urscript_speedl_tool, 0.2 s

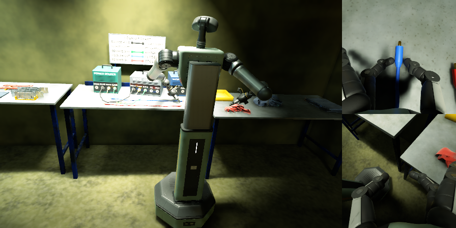R 603 686 1840, -54 69 48, 66 0 75, 43, tips 0 -31 144, 23 101 131, 0 30 146, -23 100 131. L 136 802 2148, 63 78 7, 14 -2 -99, 19, tips 0 19 145, 23 -102 130, 0 -18 146, -23 -103 129. Base. Camera 1669, 3 41 91, 100 -7 0

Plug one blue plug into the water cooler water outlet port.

speedl(in_tool([0.000, 0.000, 0.000, 0.00, 0.00, 0.00]), a=5) # right
rq_move(168) # right
set_thumb([0.000, 0.000, 0.000]) # right
set_index([0.000, 0.000, 0.000]) # right
set_middle([0.000, 0.000, 0.000]) # right
set_ring([0.000, 0.000, 0.000]) # right
speedl(in_tool([-0.001, -0.001, 0.002, 0.00, 0.00, 0.00]), a=5) # left
rq_move(253) # left
set_thumb([0.000, -0.005, 0.000]) # left
set_index([0.000, 0.000, 0.000]) # left
set_middle([0.000, 0.011, 0.000]) # left
set_ring([0.000, 0.000, 0.000]) # left
set_base([0.000, 0.000, 0.00])
